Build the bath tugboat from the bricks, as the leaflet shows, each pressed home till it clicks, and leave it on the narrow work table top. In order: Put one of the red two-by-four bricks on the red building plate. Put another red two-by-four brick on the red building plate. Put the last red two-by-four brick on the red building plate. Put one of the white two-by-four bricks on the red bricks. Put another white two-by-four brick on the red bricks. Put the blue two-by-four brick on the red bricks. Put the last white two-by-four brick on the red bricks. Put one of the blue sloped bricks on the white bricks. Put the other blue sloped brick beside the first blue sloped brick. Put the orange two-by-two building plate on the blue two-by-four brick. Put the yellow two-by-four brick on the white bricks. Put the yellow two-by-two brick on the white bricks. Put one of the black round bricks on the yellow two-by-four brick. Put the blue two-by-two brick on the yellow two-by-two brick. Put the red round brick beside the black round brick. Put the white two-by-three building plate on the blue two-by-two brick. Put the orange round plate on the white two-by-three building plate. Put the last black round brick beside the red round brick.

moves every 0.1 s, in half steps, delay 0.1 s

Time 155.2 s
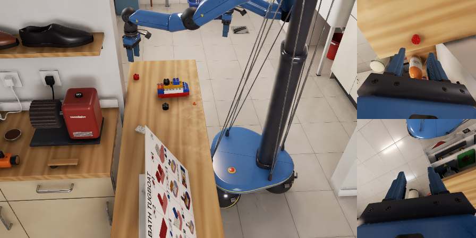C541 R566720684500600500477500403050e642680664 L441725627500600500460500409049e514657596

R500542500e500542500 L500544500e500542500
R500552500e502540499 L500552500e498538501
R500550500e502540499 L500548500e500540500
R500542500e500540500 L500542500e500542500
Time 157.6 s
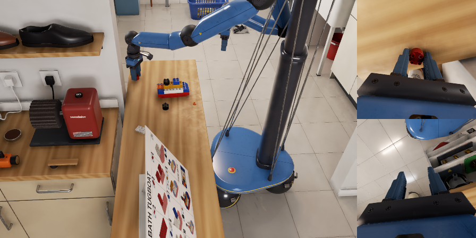C541 R566742684500600500477500403050e641701665 L441754627499600500460500409030e513676597

hold
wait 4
L502486499
L502470499
L508454494500498500500
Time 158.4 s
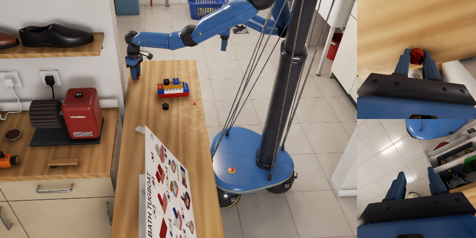C541 R566742684500600500477500403050e641701665 L441752627499600500460500409030e514678596

L521448485500494500500
L547474463499484498500
L571506444499476498500
R502498499 L576524438500474500500
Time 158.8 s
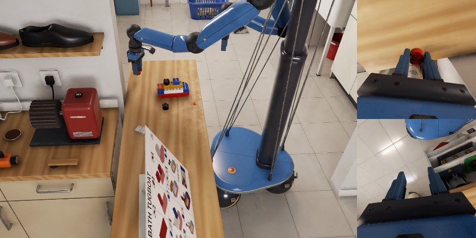C541 R566742684500600500477500403050e641702665 L448745621499600500467499405030e525690590

L569528442500476500500
L551522458500484497500
L530512476499490498500
L513504491499494498500
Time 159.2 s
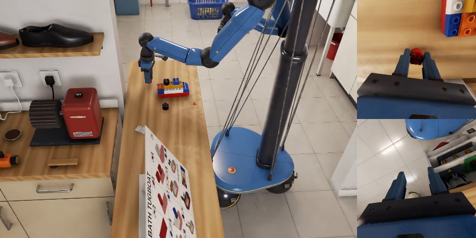C541 R566741684500600500477500403050e641701664 L461749610499600500482500402030e537699584

L505502496
hold
L500500500
hold
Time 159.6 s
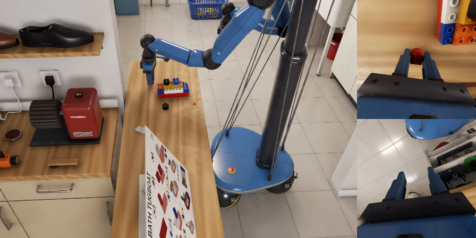C541 R566742684500600500477500403050e641701665 L462750610500600500484500401030e537699584

R500490500e500492500 L500490500e500492500
R500476500e500476500 L500476500e500476500
R500462500e500462500 L500462500e500462500
R500452500e498458501 L500450500e500458500
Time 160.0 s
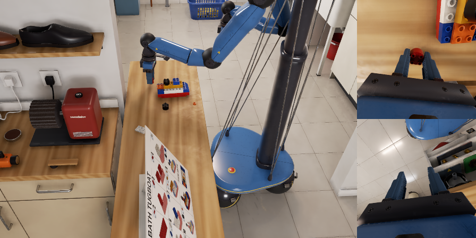C541 R566738684500600500477500403050e641697665 L462746610500600500483500401030e537694584

R500450500e497460500 L500448500e500458500
R502454499e500460500 L500454500e500460500
R502458499e500460500 L500460500e500460500
R500460500e500460500 L500462500e500460500
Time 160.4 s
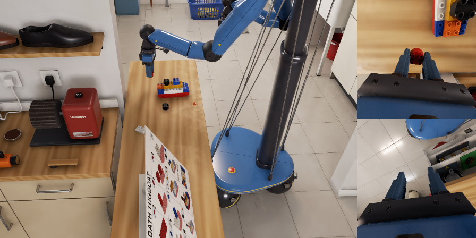C541 R566727684500600500477500403050e641688665 L462735610500600500483500401030e537685584

R500462500e500460500 L500462500e500460500
R500468500e502460499 L500466500e502462499
R500482500e503466498 L500480500e502470499
hold
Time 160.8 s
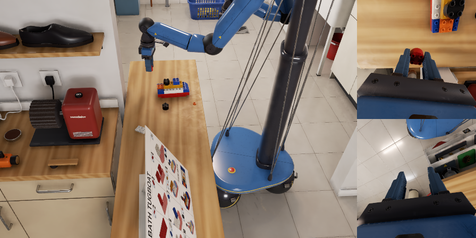C541 R566720684500600500477500403050e641680665 L462728610500600500483500401030e537677584

hold
L500500500
hold
hold
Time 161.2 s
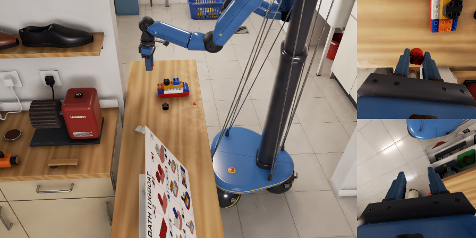C541 R566720684500600500477500403050e641679665 L462728610500600500483500401030e537677584

L508498494500498500500
L521498485500494500500
L541496468500486500500
L562496450500478500500
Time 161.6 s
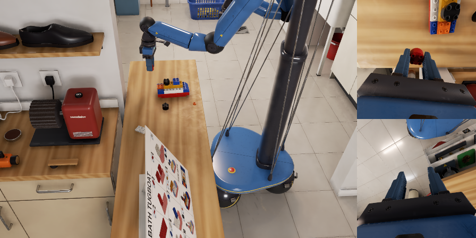C541 R566720684500600500477500403050e641679665 L465727607500600500487500401030e542680581

L575498440500476500500
L579502438500474500500
L561510451500480500500
L531522475499490498500
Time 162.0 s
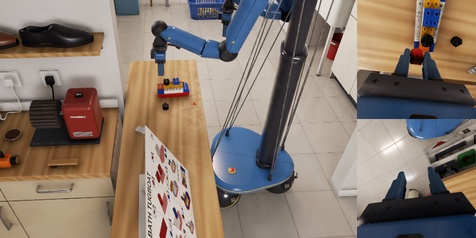C541 R566720684500600500477500403050e641679665 L481727594499600500505500400030e558686574

L510522493499496498500
hold
hold
hold
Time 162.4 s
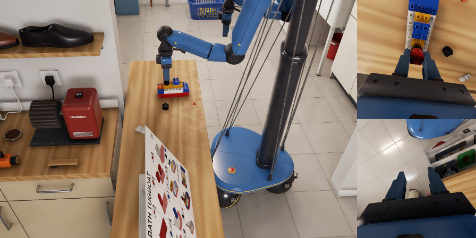C541 R566720684500600500477500403050e641679665 L483731593500600500508500400030e560686574

hold
L503500498
L503502498
L502504499
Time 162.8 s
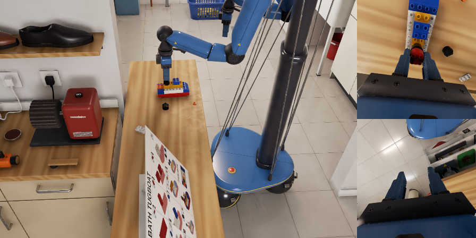C541 R566720684500600500477500403050e641679665 L484731592500600500508500400030e560686574

L500506500
L500510500
L500514500
L500518500
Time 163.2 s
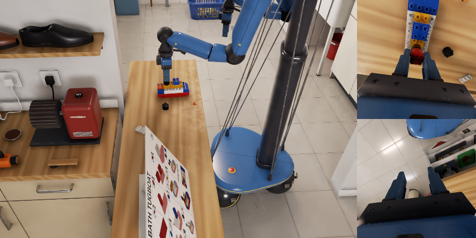C541 R566720684500600500477500403050e641679665 L483732592499600500508500400030e560686574

L500524500
L500512500
L502502499
L502498499
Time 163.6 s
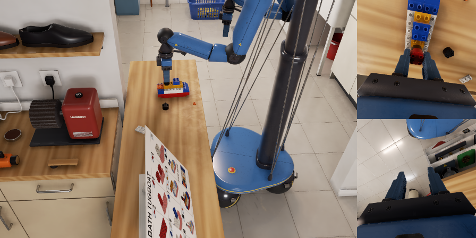C541 R566720684500600500477500403050e641679665 L483733592499600500508500400030e561686574

hold
hold
hold
hold
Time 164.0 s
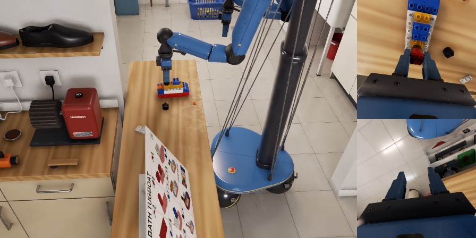C541 R566720684500600500477500403050e641679665 L483733592499600500508500400030e561686574

hold
hold
L498500501500500500513
hold
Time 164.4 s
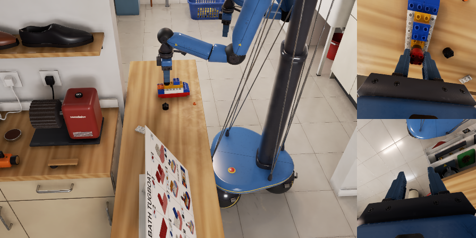C541 R566720684500600500477500403050e641679665 L484733592500600500508500400030e561686574

hold
hold
hold
hold
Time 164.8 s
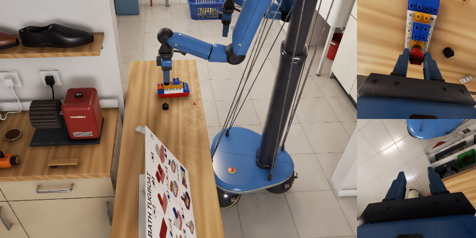C541 R566720684500600500477500403050e641679665 L484733592499600500508500400043e561686574

L500494500
L500482500
L499466498
L497454492
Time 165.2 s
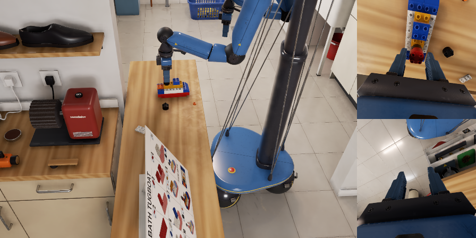C541 R566720684500600500477500403050e641679665 L483730592499600500508500400043e560686574

L489452478502504499500
L471470447500514497500
L455494417499520498500
L451512405500524500500
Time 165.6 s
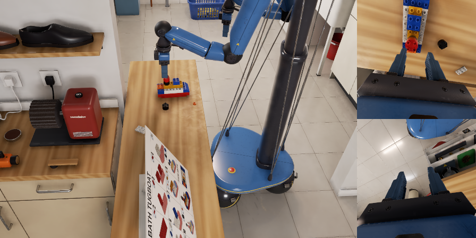C541 R566720684500600500477500403050e641679665 L479723584500600500501500400043e554685572

L454526402500526500500
L460538403498528501500
L464544405498530501500
L466548409498530501500
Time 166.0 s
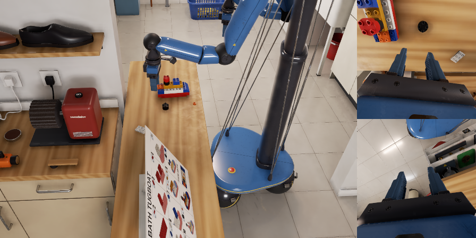C541 R566720684500600500477500403050e641679665 L469729563500600501481501402043e547682567

L465550407498528501500
L464548405498526501500
L462542407498522501500
L460536411498518501500
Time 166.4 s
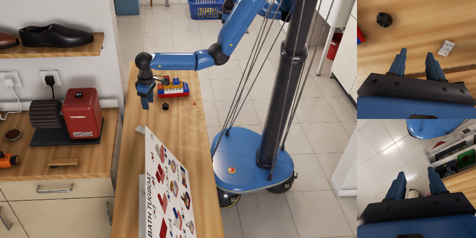C541 R566720684500600500477500403050e641679665 L461740542501600500461501408043e537677559

L465530421498514501500
L475522444498510501500
L485512469500506503500
L495504486
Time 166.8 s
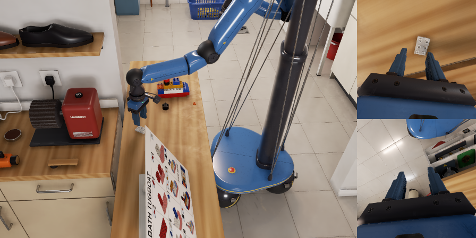C541 R566720684500600500477500403050e641679665 L454746527500600500452500412043e528671552

hold
hold
L498500501
hold
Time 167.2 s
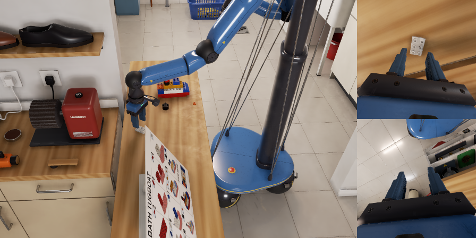C541 R566720684500600500477500403050e641679665 L454746526500600500452500412043e528671552

hold
hold
L500514500
L498526501
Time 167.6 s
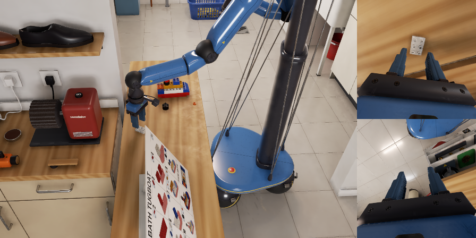C541 R566720684500600500477500403050e641679665 L454747526499600500452500412043e527670552

L498528501
L501526502
L500518500
L500508500500500500460
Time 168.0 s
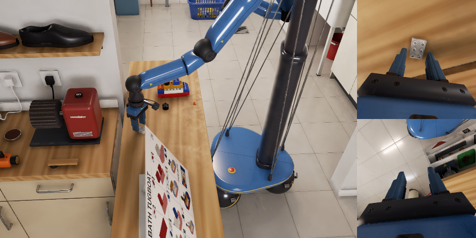C541 R566720684500600500477500403050e641679665 L454753526500600500452500412043e525669551

L502502499500500500460
L503502498500500500460
L503500500500500500462
hold
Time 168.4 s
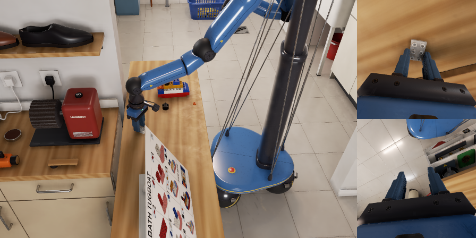C541 R566720684500600500477500403050e641679665 L454754526500600500452500412025e525669551

L500500500
hold
hold
hold
L504488505
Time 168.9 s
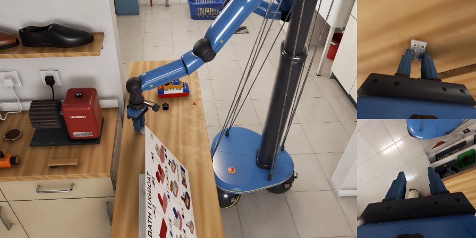C541 R566720684500600500477500403050e641679665 L454754526500600500452500412024e525669551

L511476515500496500500
L527470540499490498500
L544466564499484498500
L555464576500480500500
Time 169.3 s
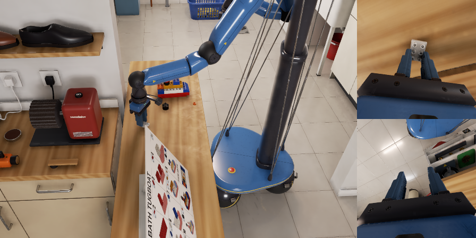C541 R566720684500600500477500403050e641679665 L459747534500600499458499409024e535676557

L560462583502478499500
L561458581502478499500
L564456577502478499500
L566454573502480499500
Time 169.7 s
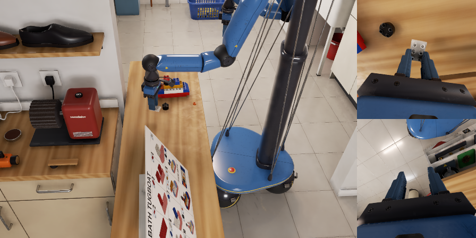C541 R566720684500600500477500403050e641679665 L473738552499600500474499403024e552684565

L566454573502480499500
L564454577502478499500
L561456581500478497500
L553464587500478497500
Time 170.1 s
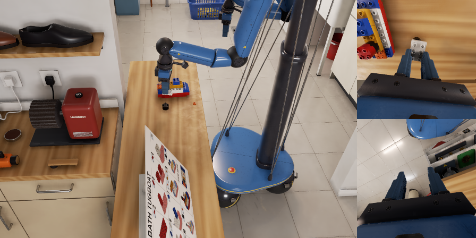C541 R566720684500600500477500403050e641679665 L487728568499600499490499401024e565687569

L545474593502476499500
L532486595502476499500
L521498591502480499500
L514506567502486499500
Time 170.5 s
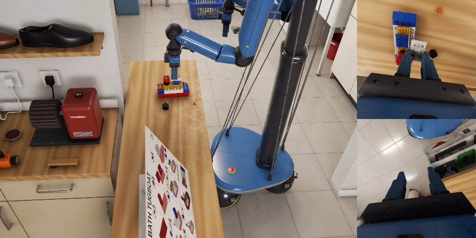C541 R566720684500600500477500403050e641679665 L494724589500600499506499400024e569687572

L505510538502490499500
L502508516
hold
hold
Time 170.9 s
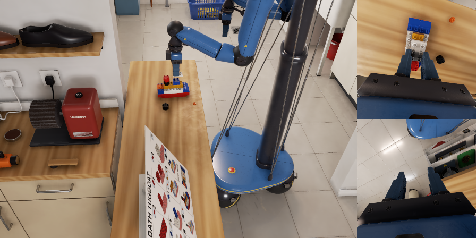C541 R566720684500600500477500403050e641679665 L495725594500600500511500401024e569687572

hold
L501512502
L501524502
L500526500
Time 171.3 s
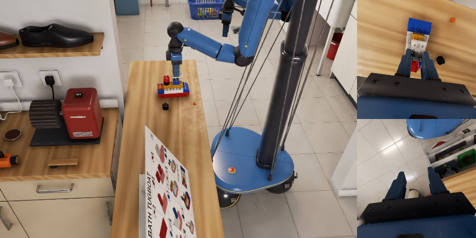C541 R566720684500600500477500403050e641679665 L495728594500600500511500401024e570688572

L500520500
L500512500
L500506500
L500508500
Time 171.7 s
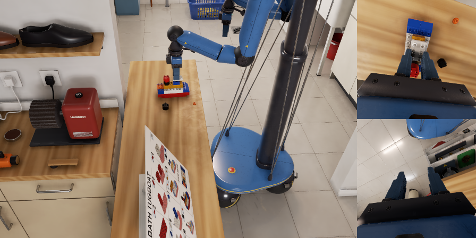C541 R566720684500600500477500403050e641679665 L495731594500600500511500401024e571688572

L500514500
L500518500
L500524500
L500510500500500500500
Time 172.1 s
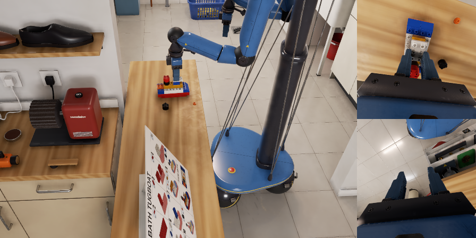C541 R566719684500600500477500403050e641679665 L495733594500600500511500401025e571687572

L500498500
L500496500
hold
hold
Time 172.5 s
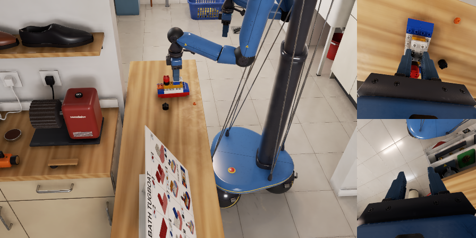C541 R565720684500600500477500403050e641679665 L495733594500600500511500401024e571688572

hold
L502496499500500500511
L500498500
hold
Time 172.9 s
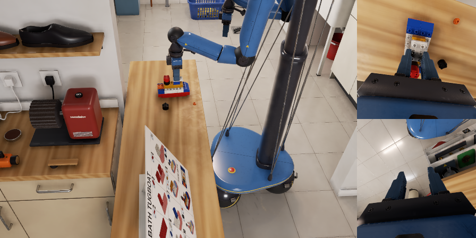C541 R566719684500600500477500403050e641679665 L495733594500600500511500401030e571688572

hold
hold
hold
L502492499
L502478499
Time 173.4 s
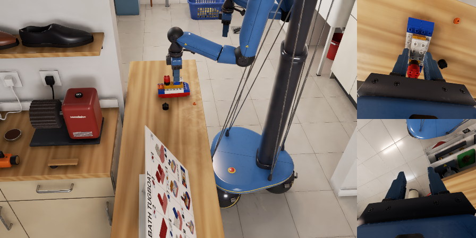C541 R566720684500600500477500403050e641679665 L495733594500600500511500401035e571688572

L510468490500506500494
L524466472500518500500
L538486447500528500500
L543516427500534500500
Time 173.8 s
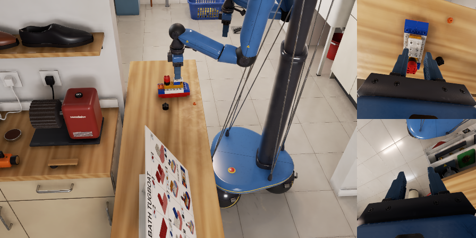C541 R566720684500600500477500403050e641679665 L499726589500600500501500400035e576688570

L542540418500534500500
L542554422498534501500
L549558445497534500500
L556556479497534500500
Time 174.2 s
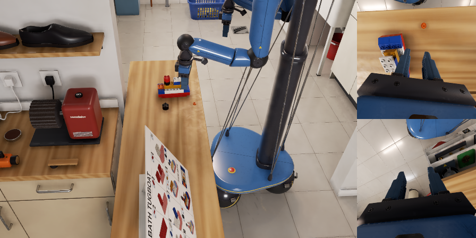C541 R566719684500600500477500403050e641679665 L509735572500600501475501403029e589687569

L549550499498526501500
L528540504500514500500
L510526503
L500512500
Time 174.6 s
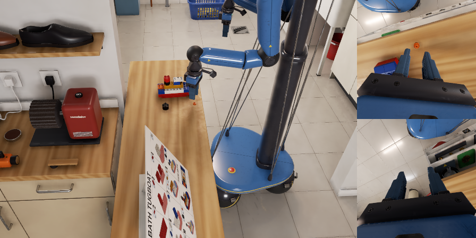C541 R566720684500600500477500403050e641679665 L517745572500600500460500408029e597686569

hold
hold
hold
L500514500
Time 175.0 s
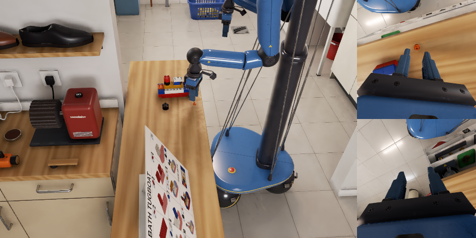C541 R566720684500600500477500403050e641679665 L517746572500600500460500408029e597686569

L500528500
L498528501
L498524501
L498518501
